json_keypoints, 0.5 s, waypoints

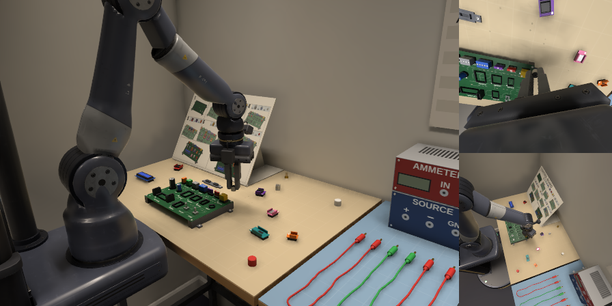R 419 -44 925, 1 0 -100, 48 -88 0, 12. Base. Camera -193 -690 1315, 65 69 -32, 72 -69 -4
{"arm": {"points": [418.0, -44.0, 1044.9, 411.2, -30.3, 924.8, 426.3, -57.9, 924.9]}, "base": [0.0, 0.0, 0.000]}

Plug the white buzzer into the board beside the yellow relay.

{"arm": {"points": [355.9, -21.2, 1021.6, 352.1, -11.5, 901.6, 360.5, -30.1, 901.6]}, "base": [-0.1, -0.1, 0.000]}
